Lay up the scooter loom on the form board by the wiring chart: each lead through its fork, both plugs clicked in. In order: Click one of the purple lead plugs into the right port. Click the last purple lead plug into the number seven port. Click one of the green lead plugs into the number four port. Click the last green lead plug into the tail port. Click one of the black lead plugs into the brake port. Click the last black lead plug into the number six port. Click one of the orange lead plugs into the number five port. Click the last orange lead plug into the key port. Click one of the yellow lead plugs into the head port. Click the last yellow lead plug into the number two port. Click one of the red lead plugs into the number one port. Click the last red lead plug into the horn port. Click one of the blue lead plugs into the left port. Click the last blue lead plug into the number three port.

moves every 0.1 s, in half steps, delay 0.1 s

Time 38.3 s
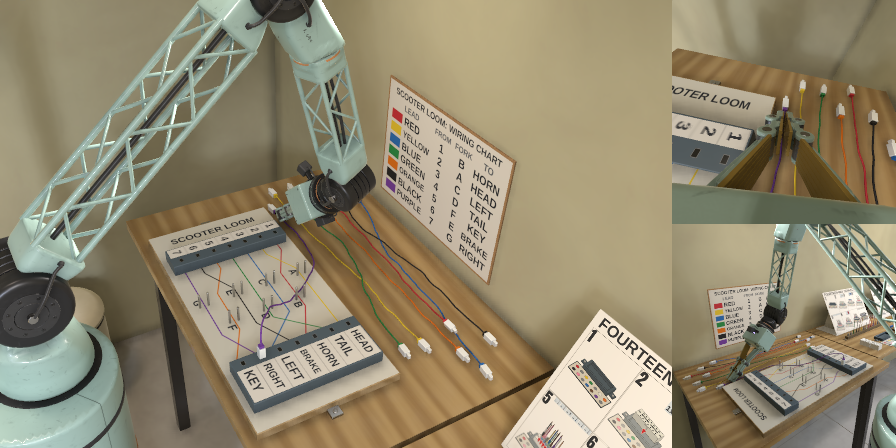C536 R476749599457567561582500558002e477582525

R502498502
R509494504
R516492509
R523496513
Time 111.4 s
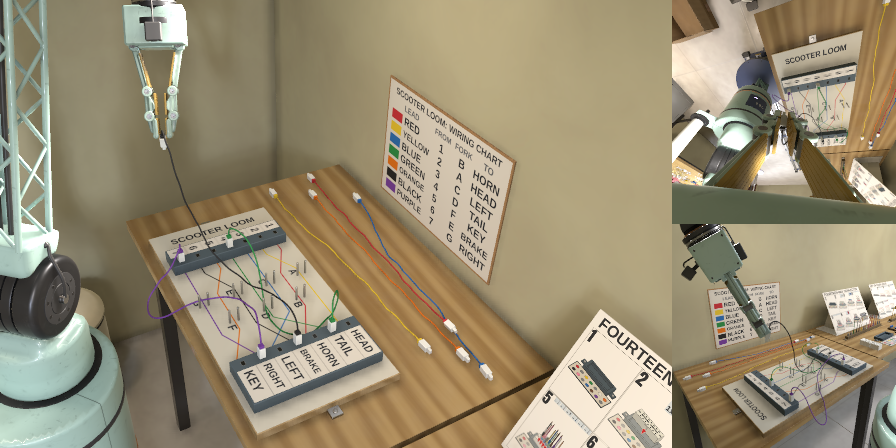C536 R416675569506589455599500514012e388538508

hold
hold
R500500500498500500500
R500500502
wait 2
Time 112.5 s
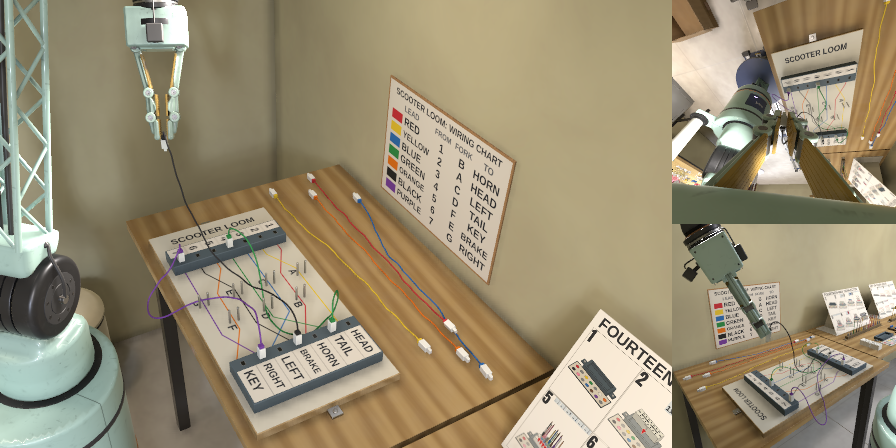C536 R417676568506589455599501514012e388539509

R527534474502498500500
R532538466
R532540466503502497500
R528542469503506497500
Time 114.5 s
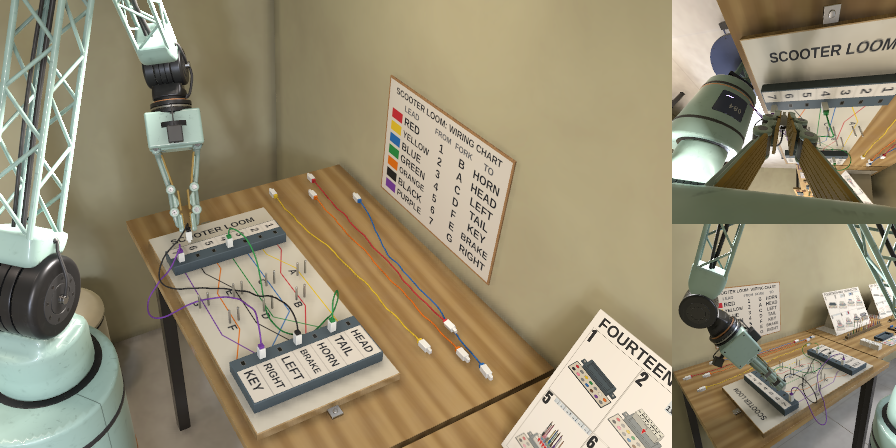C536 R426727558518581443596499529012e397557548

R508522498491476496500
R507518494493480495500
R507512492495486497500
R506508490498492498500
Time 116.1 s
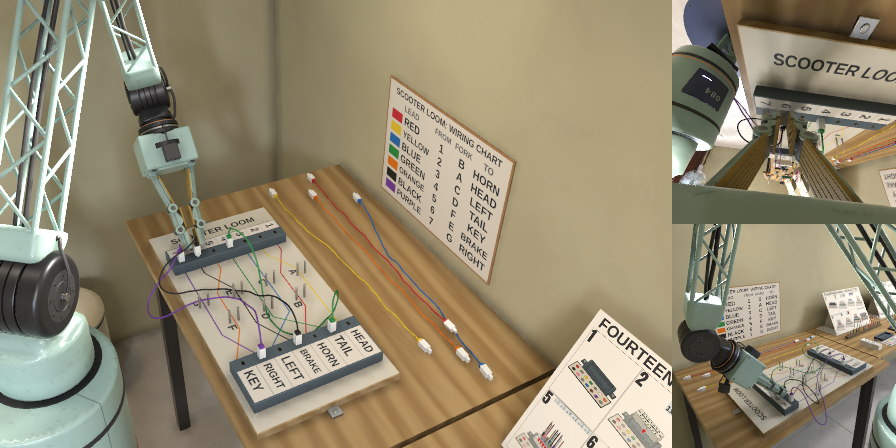C536 R428737556533574441587500549012e393565561

R500516500
R500510500
hold
hold
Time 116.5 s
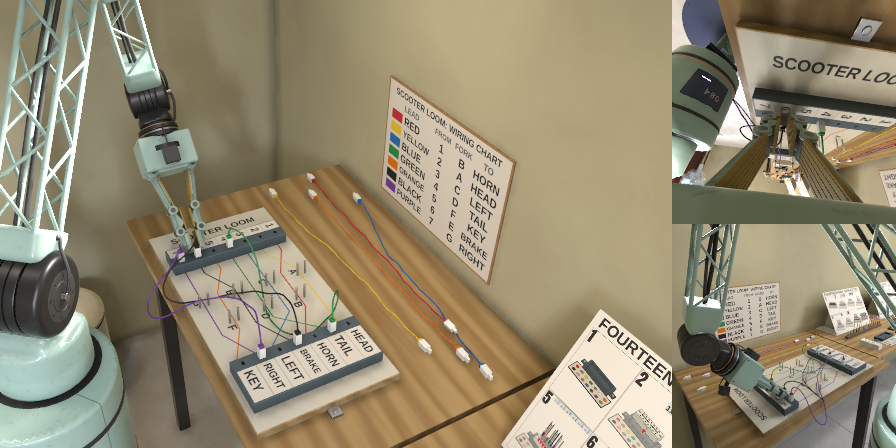C536 R428738556534573441587500550012e393566562

hold
R500512500
hold
R500514500
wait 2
R500508500
R500502500
R500500500
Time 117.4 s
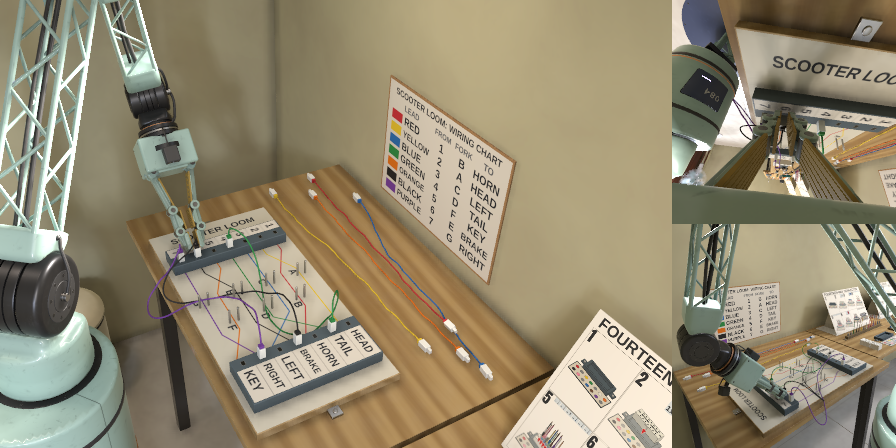C536 R428738556534573441587500550012e393566562

R500498500
hold
hold
R500498500500500498512
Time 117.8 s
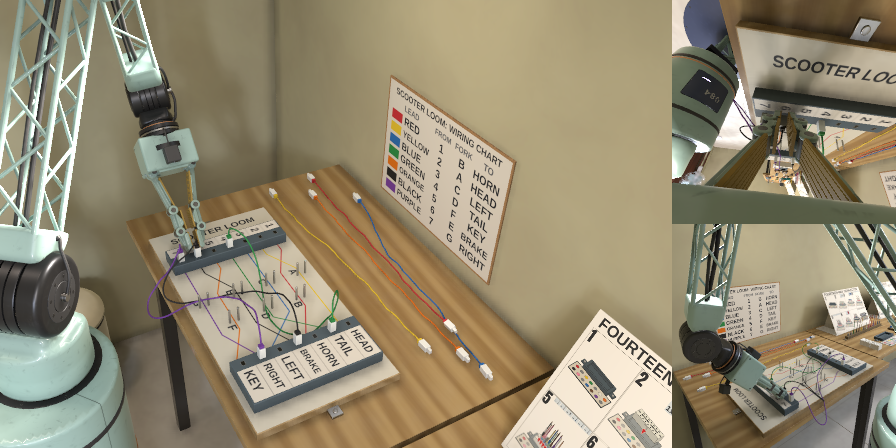C536 R428738556533575442587500549012e393565561

hold
R500498500500500500500
hold
hold
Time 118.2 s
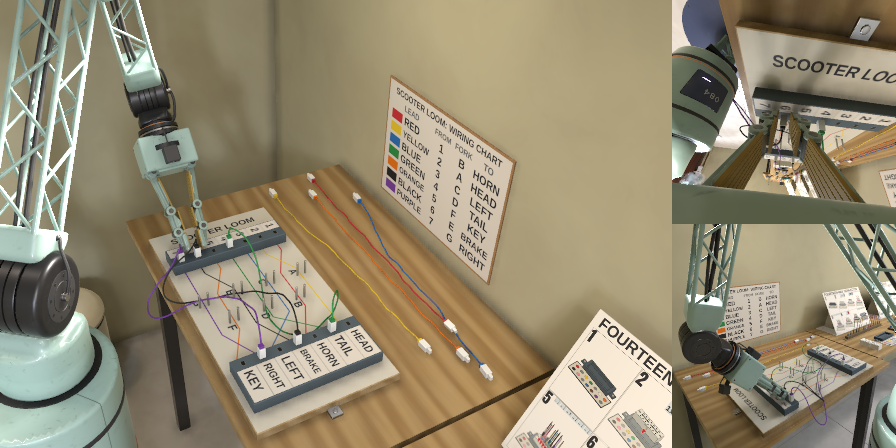C536 R428737556533574442587500549024e393565561

hold
R497496505
R494486510
R491470516
R488454521
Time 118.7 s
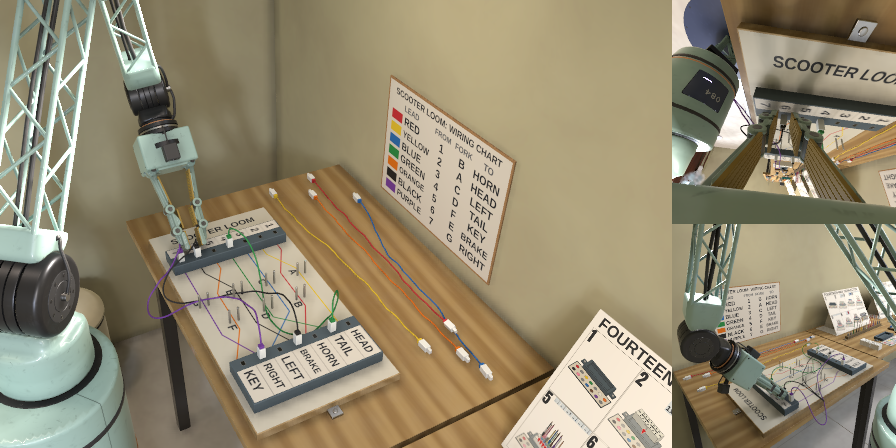C536 R427736557533574442587500549024e392565560

R488452519502500502500
R492462512505500503500
R499468504507500505500
R500464502510500506500
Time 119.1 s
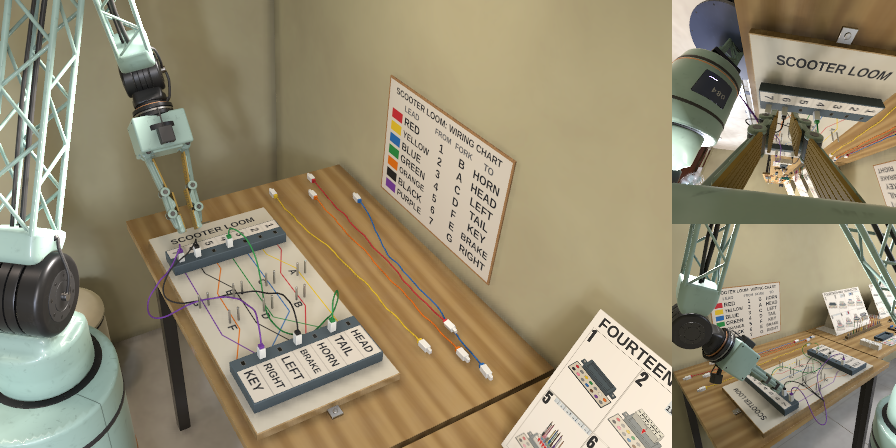C536 R425727561533576444587500550024e390559552

R507450505517500511500
R515436513523500513500
R532436526528502516500
R548452543531502518500
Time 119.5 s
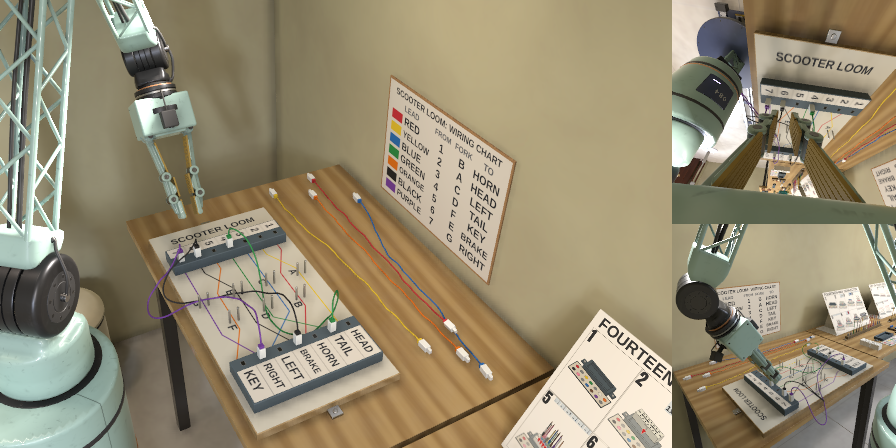C536 R427717562527584453587500550024e391549535

R566474557531500518500
R576492567530500516500
R581506572530500514500
R582510574530500514500
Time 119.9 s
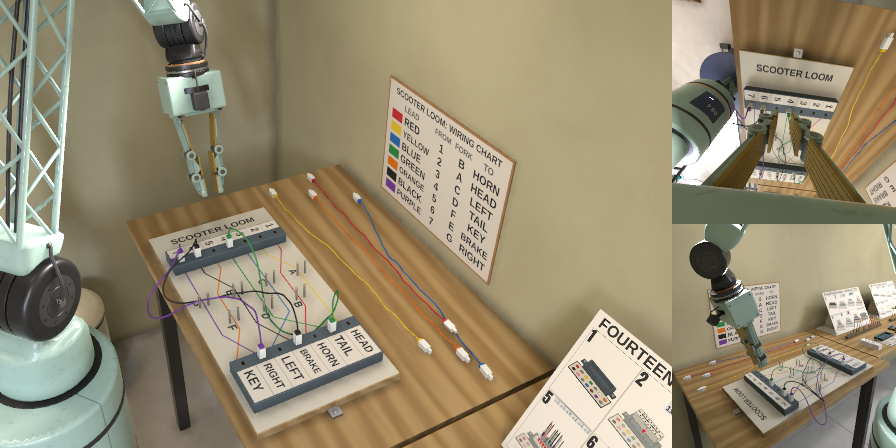C536 R439710573514595473587501549024e399544520

R581510572532498514500
R582510574532498514500
R582510574532500514500
R582508574534500513500
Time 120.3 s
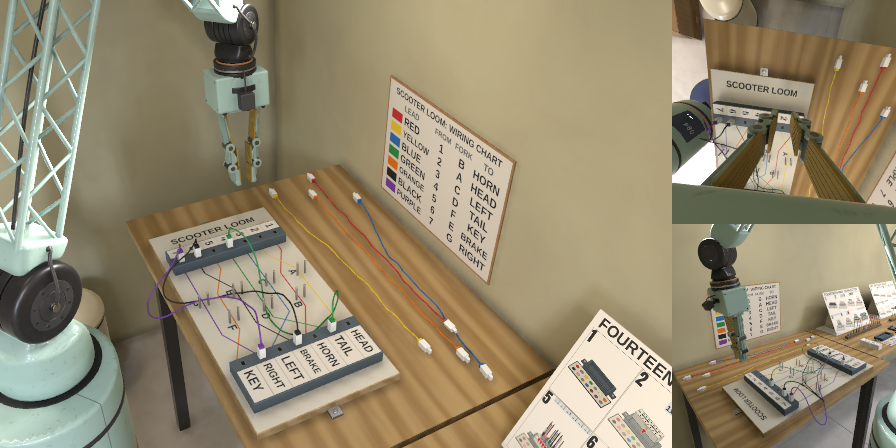C536 R456712589502600492587502550024e411546521

R581510572534500513500
R581510572534500513500
R582514574534502513500
R579516573534502515500
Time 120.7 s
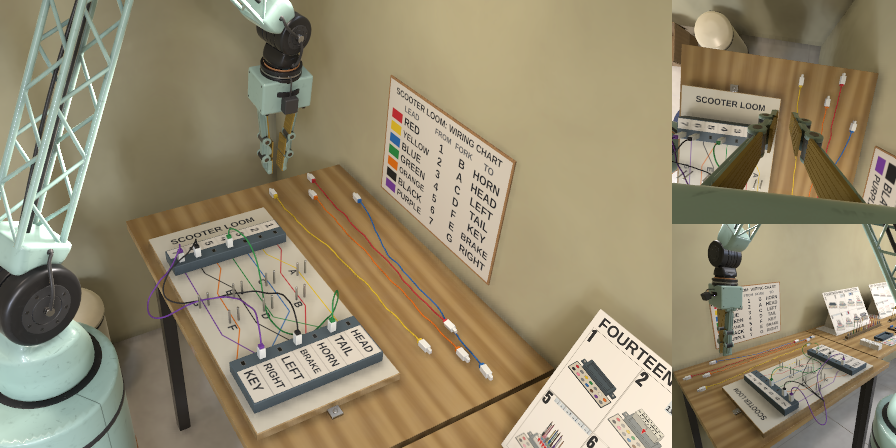C536 R473713604491599513587502550024e426551524

R575526570536500515503
R569542563538500516500
R554556552539502518500
R541570538537502519500
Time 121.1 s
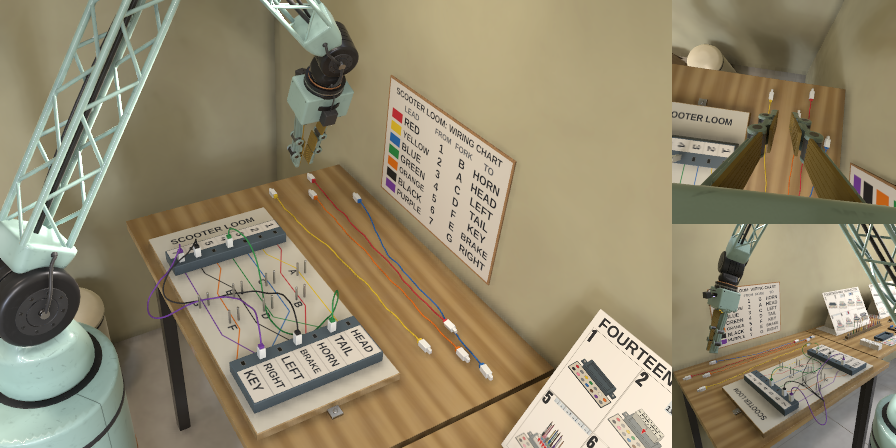C536 R488718618479592533586501550025e444561529

R526574527534502515500
R516568515529502510500
R506554507522504507500
R500538502513502505500
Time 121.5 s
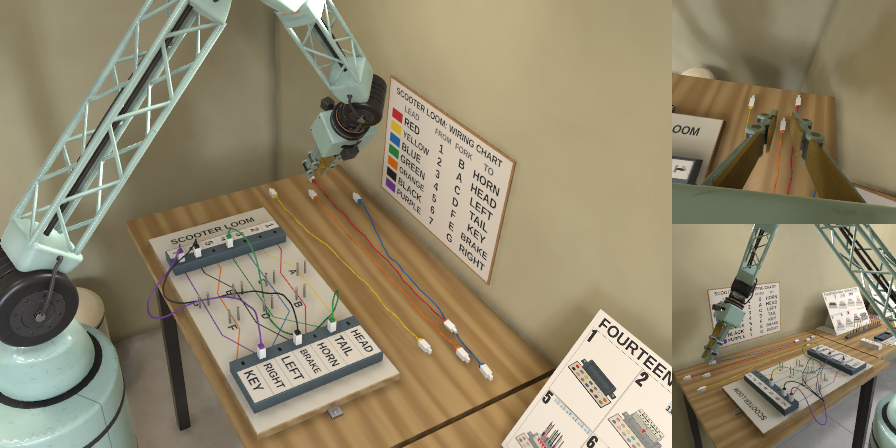C536 R495732624469580551586501550027e462574532

R498522500507502505500
R498510500
hold
R498502500
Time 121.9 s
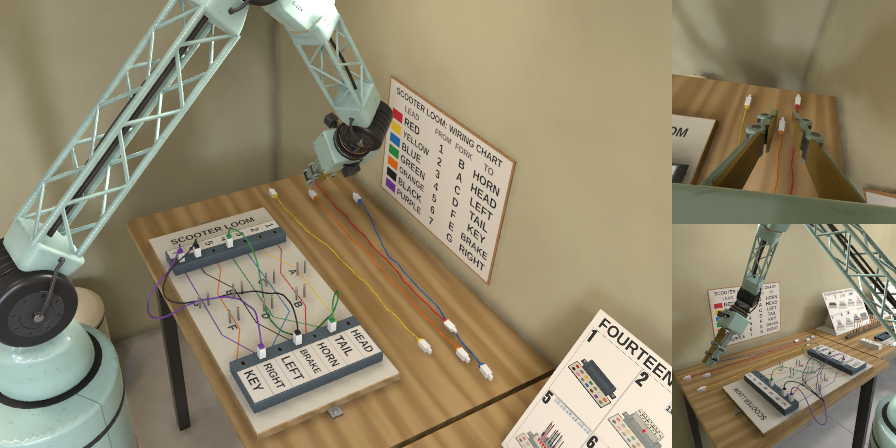C536 R495737625467575557587500549027e467578533

hold
hold
R498510500504500501500
R498518500509500504500
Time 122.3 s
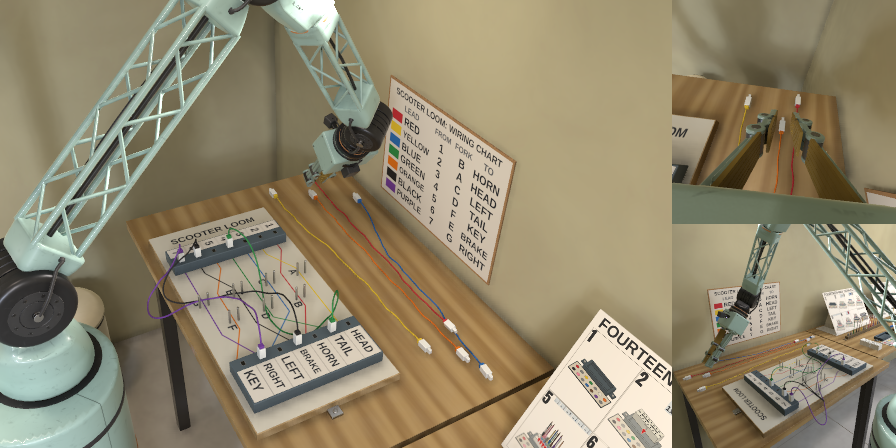C536 R495737625468575557587500549027e467578533

R500528500514500507500
R502530500516500509500
R502532498511500506500
R500530498507498503500
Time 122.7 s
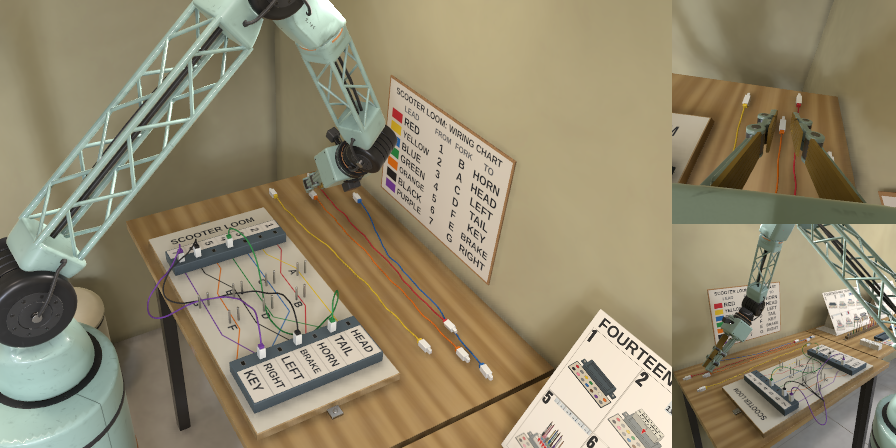C536 R495743625464568564587500549027e474584534

R498524498
R502524500500500502500
R500512500
hold
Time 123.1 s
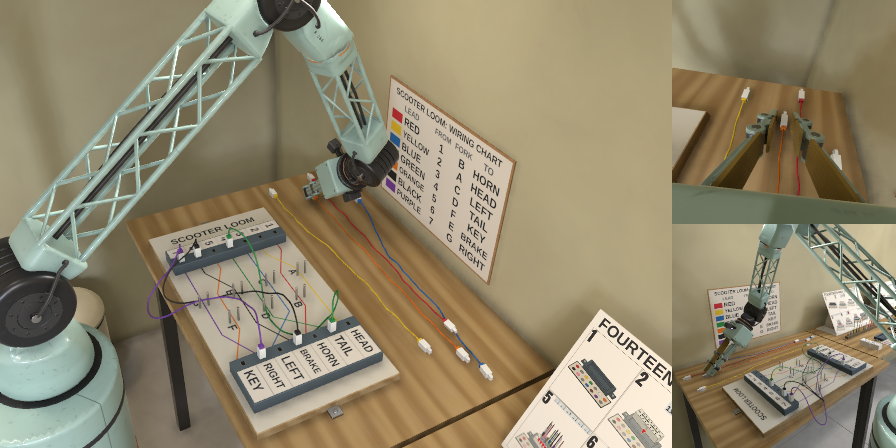C536 R495748624463567565587500550027e478589535

hold
R500500500
R500502500500500500473
hold
R500500500
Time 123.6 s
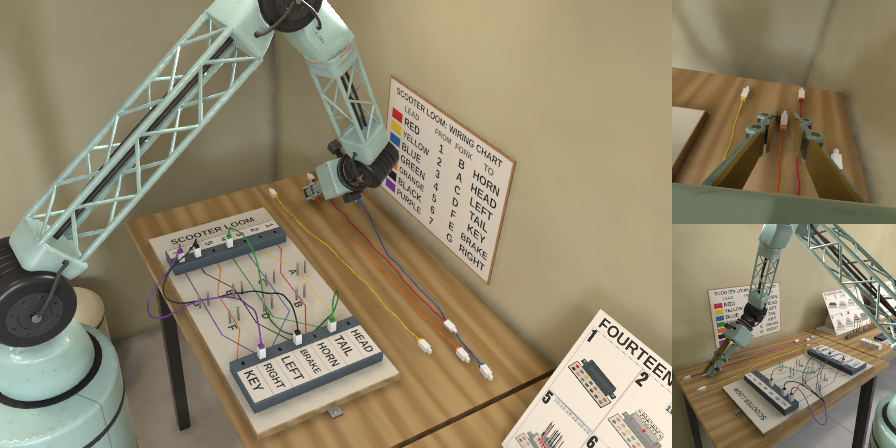C536 R495749625463567565587500550027e479590536

hold
hold
hold
R500494498498500498500
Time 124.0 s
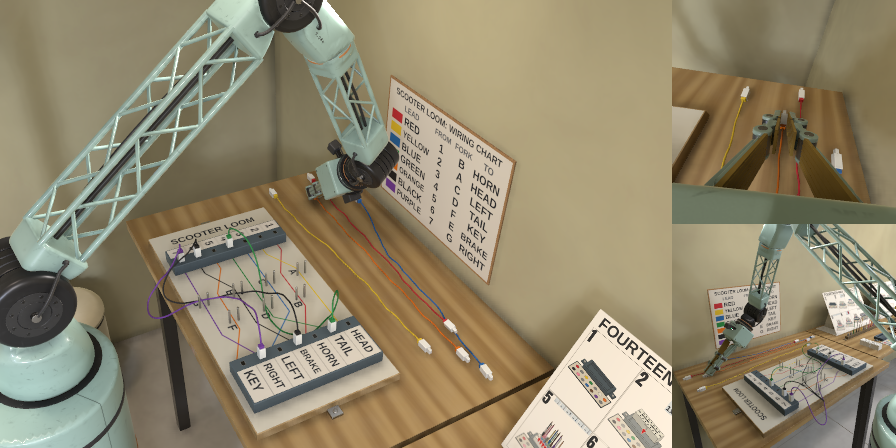C536 R495749625463567565587500550012e479590536

R502486498495500495500
R502470489488500492500
R502452481479500488500
R495438468470500484500
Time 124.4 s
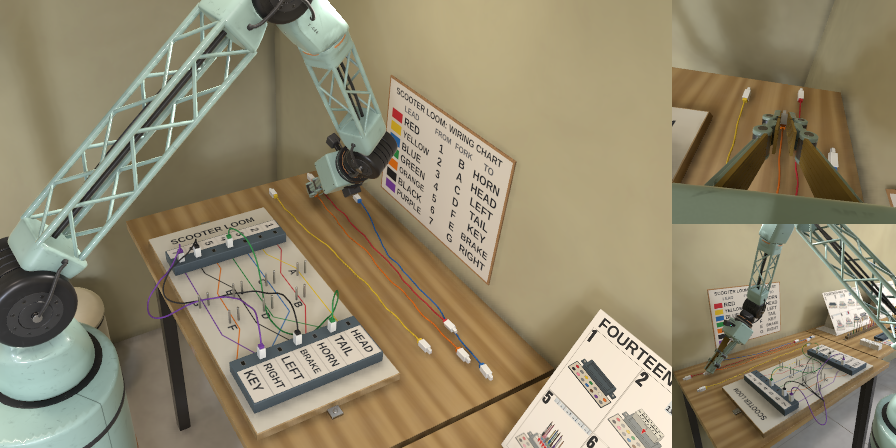C536 R495745623465571561587499550012e475586534

R489436457465500481500
R484438446463500480500
R478440437463498481500
R474444436463498481500
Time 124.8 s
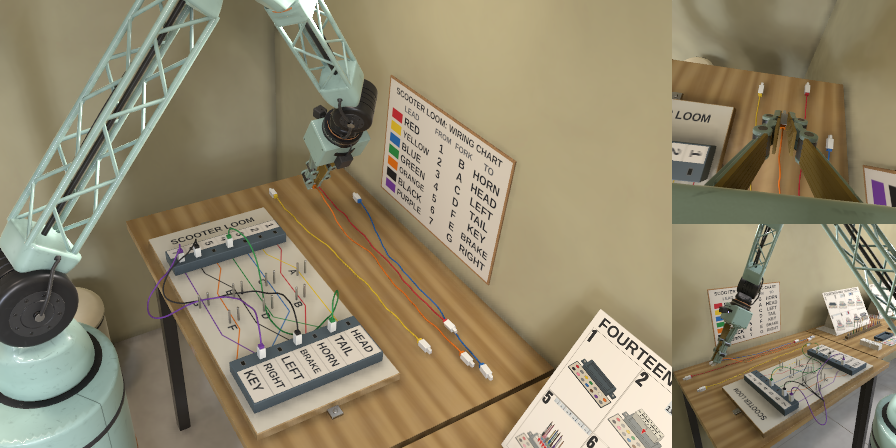C536 R493731613476586545587499549012e458569529

R469450435461498482500
R466456438461498480500
R460460441461498480500
R453468443461500480500
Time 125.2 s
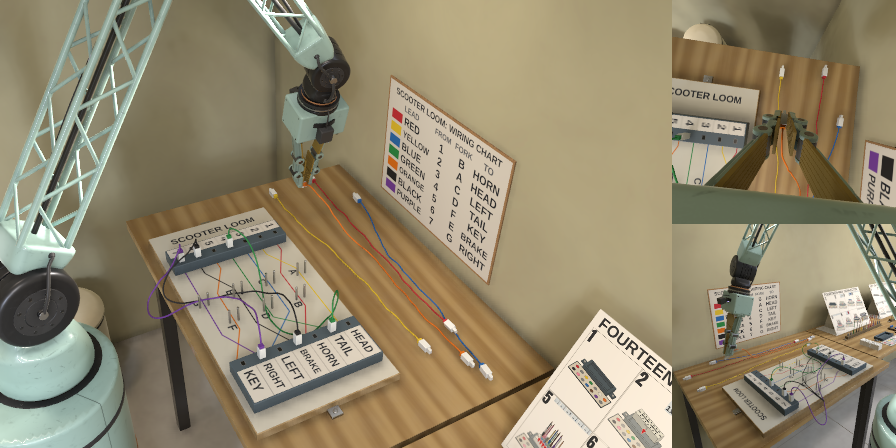C536 R486721600488597523587499550012e439556523

R447478446461500480500
R440486450461500482500
R434494451459500482500
R430500454461500482500
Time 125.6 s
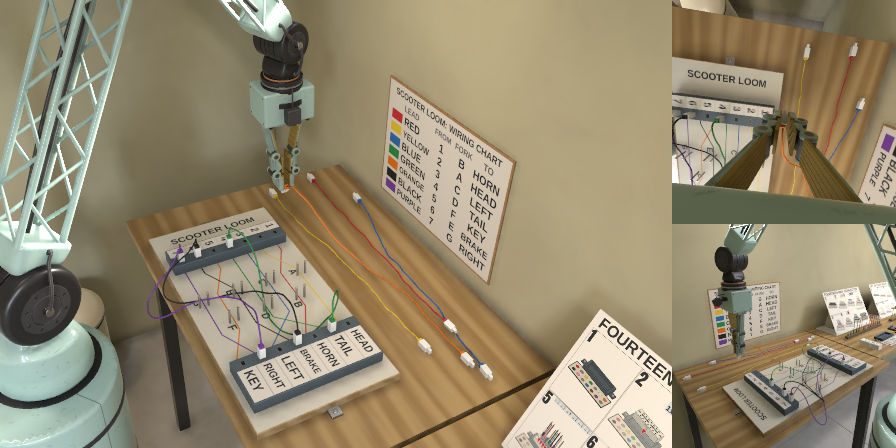C536 R475717588502600499587499549012e424550522

R425504457461500482500
R421508456461500482500
R421510456461500482500
R421510456463500481500
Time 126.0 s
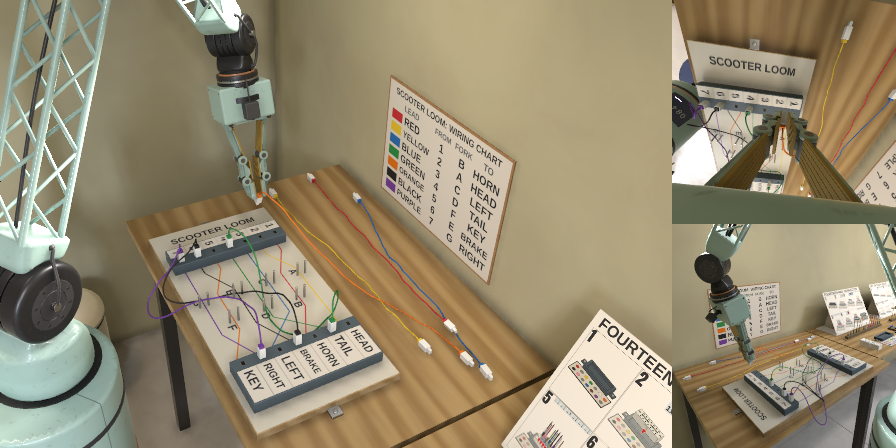C536 R459718579516595474587499550012e412549528

R421510458464500483500
R428510463464502485500
R442510470466502487500
R458510476471502490500
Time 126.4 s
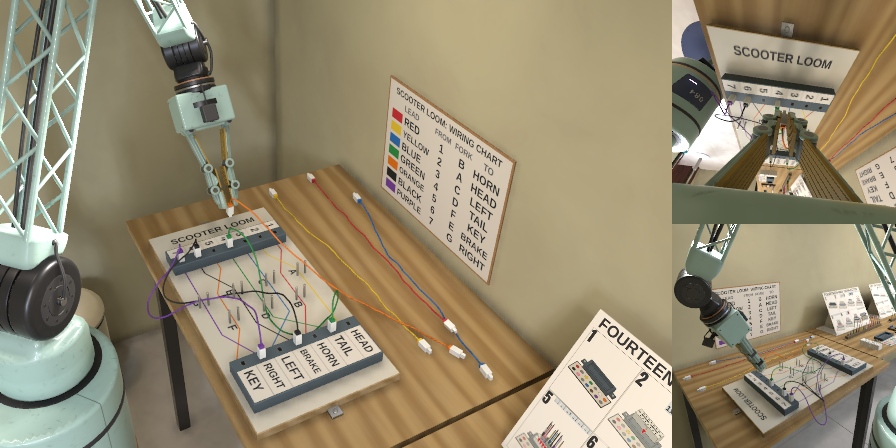C536 R444719571529584453586498551012e401553540

R472508484477502491500
R476518485484502493500
R472536477
R476550473
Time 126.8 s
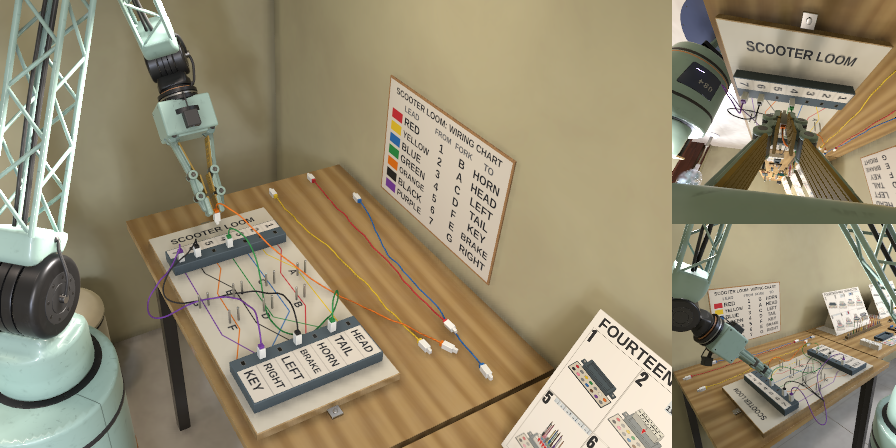C536 R438723567534574442587500550012e396559552

R486552474
R499542478
R506524480
R507508486
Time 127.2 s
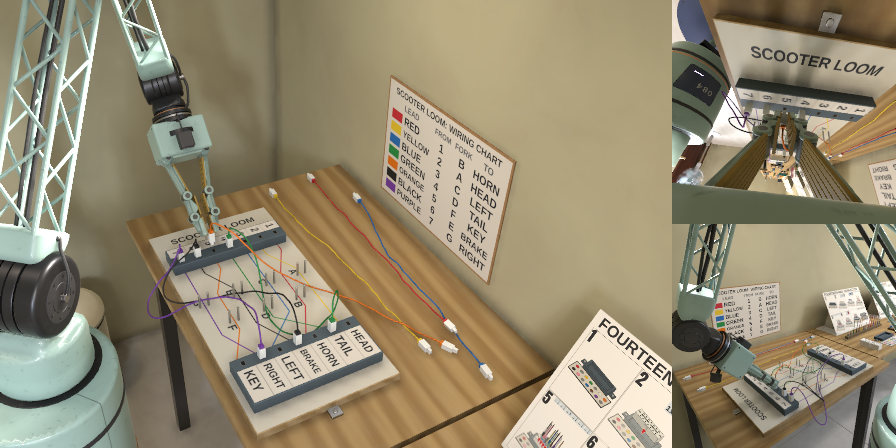C536 R435732561534573441587500550012e396564559

R505502493
hold
hold
hold
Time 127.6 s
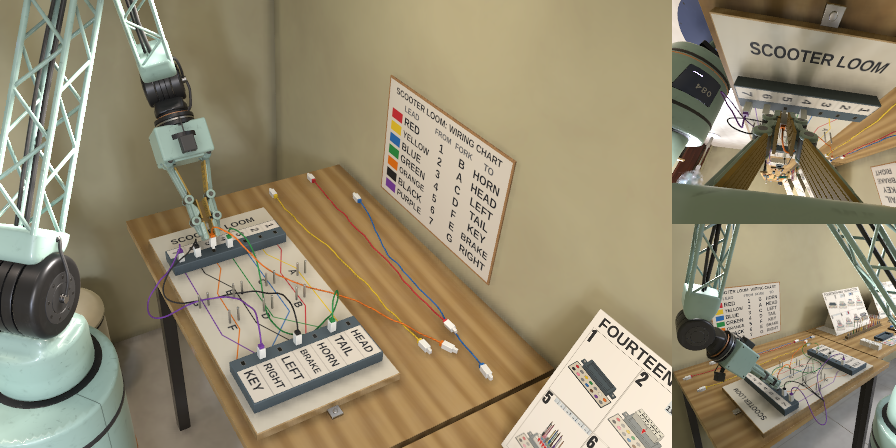C536 R436733560533574442587500550012e398564558

R500504502
R500510502
R502514500
R500514500
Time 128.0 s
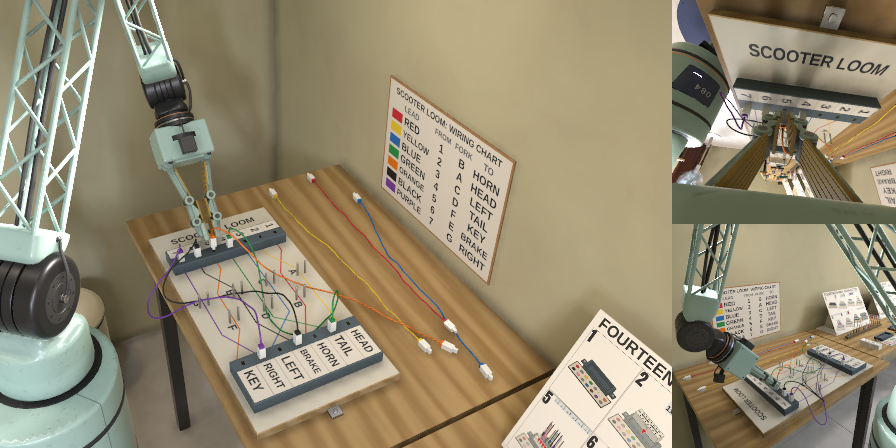C536 R436734560533574442587500550012e398565559

R500514500
R500516500
R500518500
R500518500
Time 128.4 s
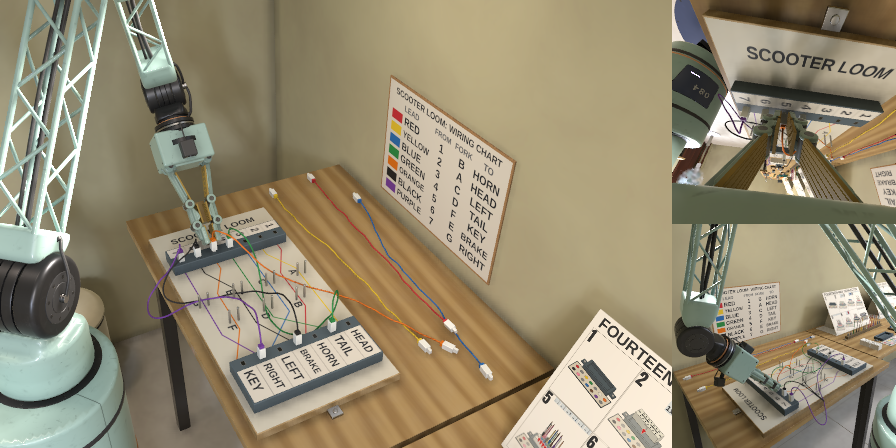C536 R436737560534573441587500550012e398567562

hold
R500510500
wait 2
R500506500
R500502500
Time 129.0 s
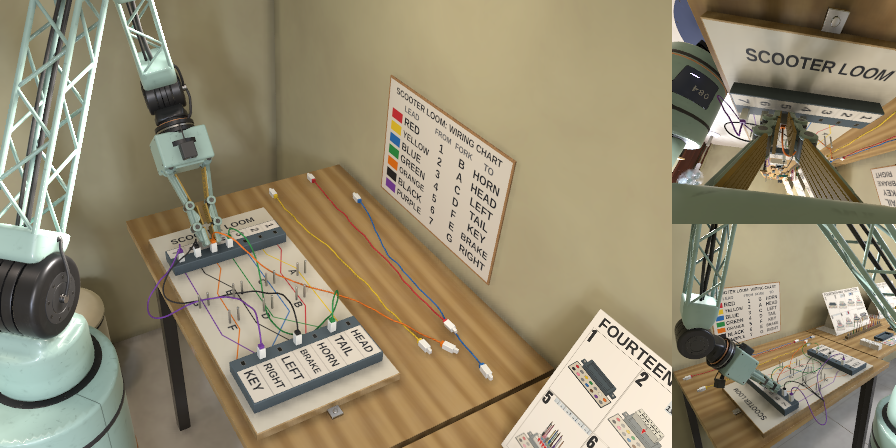C536 R436737560534573441587500550012e398568563

R500500500
R500498500
hold
hold
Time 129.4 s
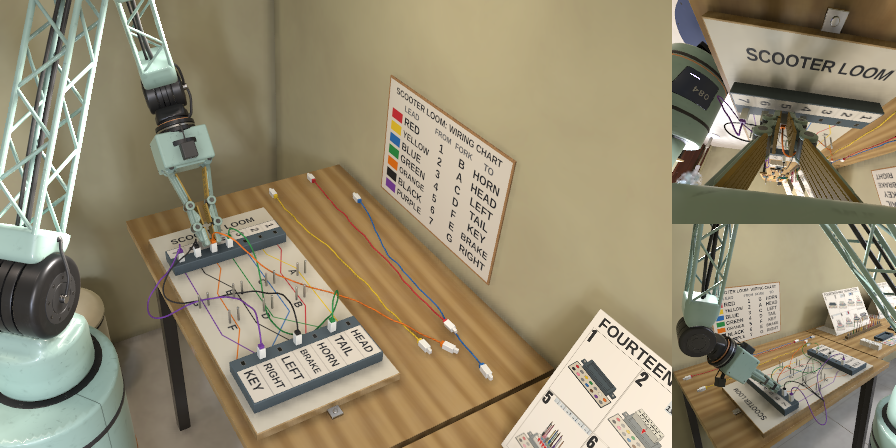C536 R437737560533574442587500550012e398567562

R500498502500502500512
hold
hold
hold
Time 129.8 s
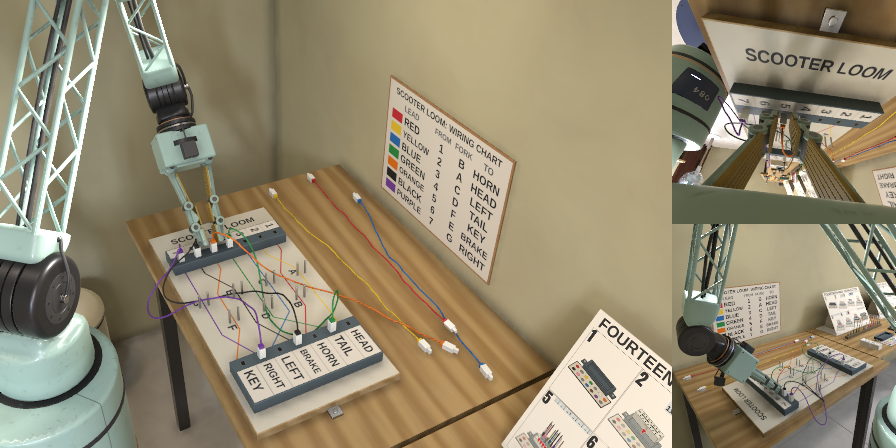C536 R437737560533574442587500549024e399567561

R497494503
R494484510
R489468517
R488454521
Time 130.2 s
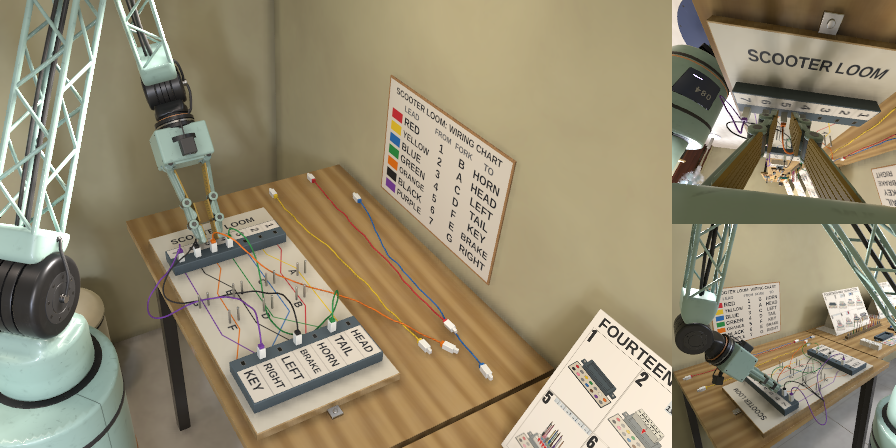C536 R436735562533574442587500549024e398566561

R490450519502502498500
R494456511504508491500
R500454502507516484500
R505442497510522479500
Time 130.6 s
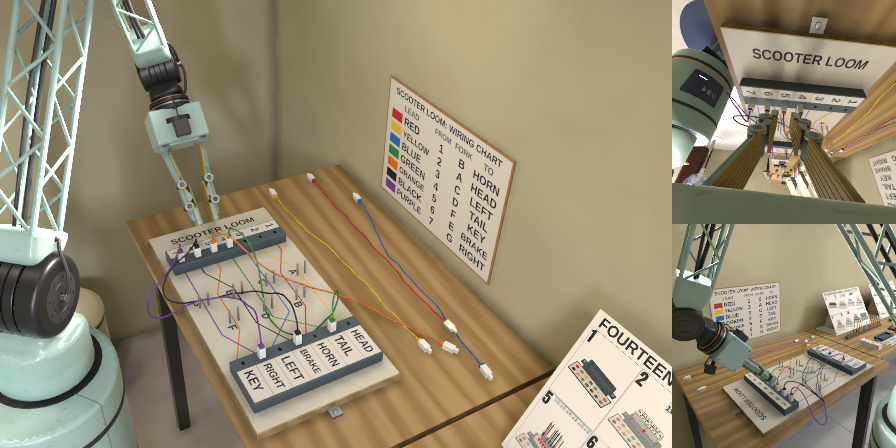C536 R434725565534575443589495546024e394561554

R522432487515528474500
R544432476520536469500
R568450463521538467500
R586474454521538467500
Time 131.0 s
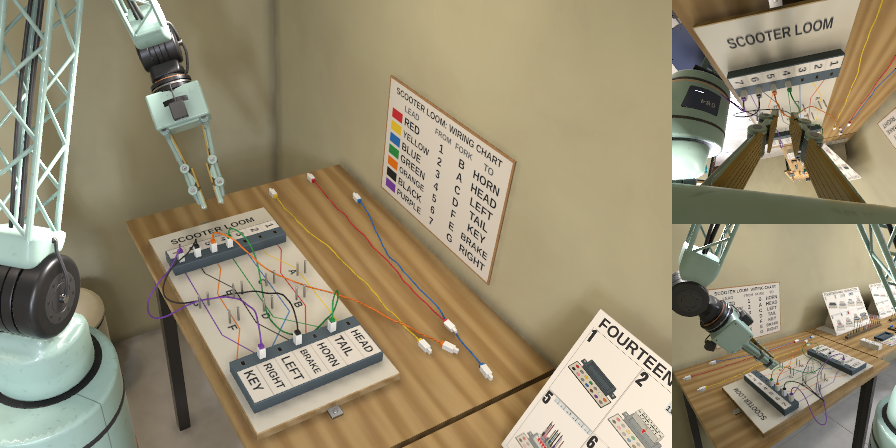C536 R440711562536576445593473523024e394553542

R597494450519534467500
R601502447519532467500
R599506447520532469500
R599506447520530469500
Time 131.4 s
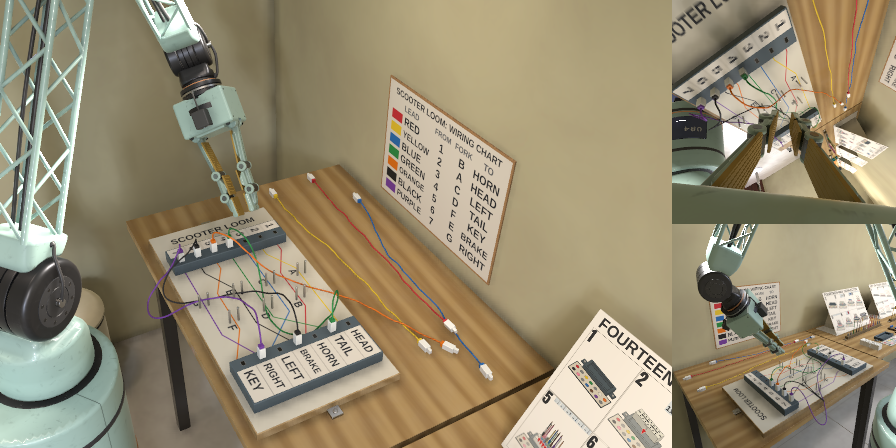C536 R460709551538576447587452493024e402549532

R599506449520530469500
R599506447522530469500
R599506447522530469500
R599506447522530469500
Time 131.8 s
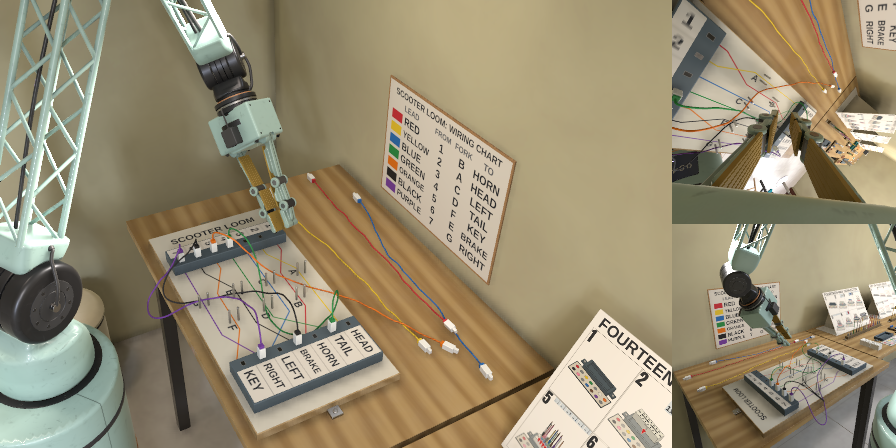C536 R481711540540577450571440464024e412548526

R597506450522530469500
R599506447522530469500
R599506447522530471500
R599506449524530470500
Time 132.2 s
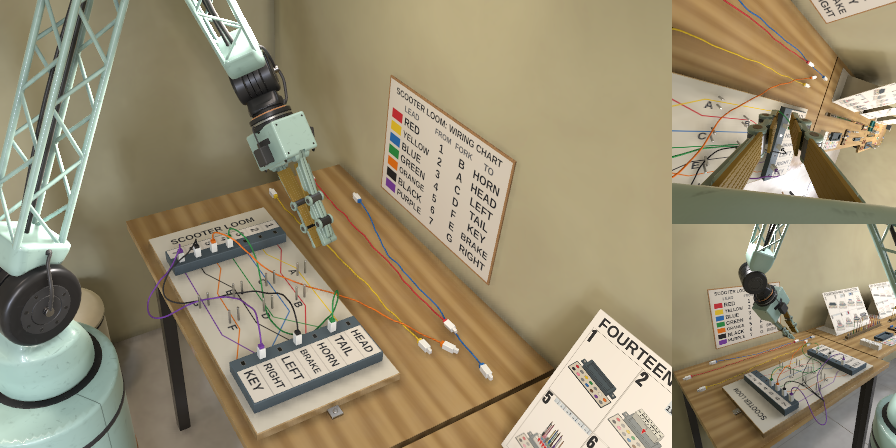C536 R502712529543577452547436439024e422549520

R599506449524530470500
R599506447524530470500
R599506447525530472500
R599504447525530472500
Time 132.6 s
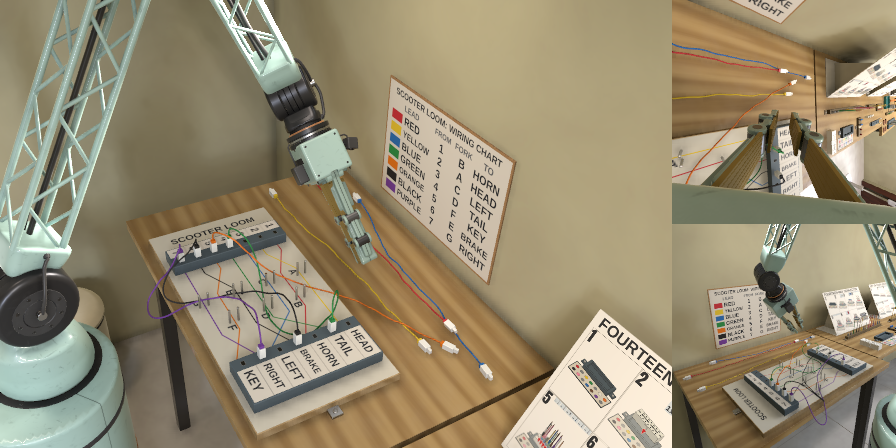C536 R523713518545577455519442420024e433550514

R599506447525530472500
R597508450525530472500
R597516450527534472500
R594530451530536469500
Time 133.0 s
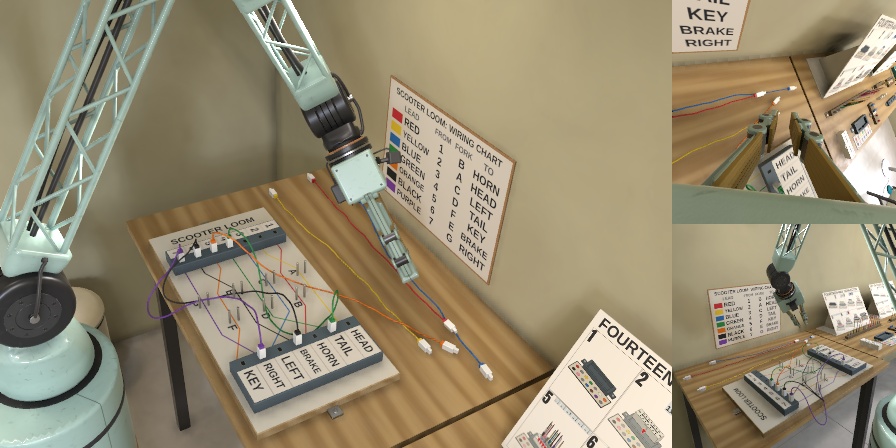C536 R543714508548577458489458410024e444553507

R583548457532536468503
R562564466530536471500
R542572478529532473500
R526572488524526478500
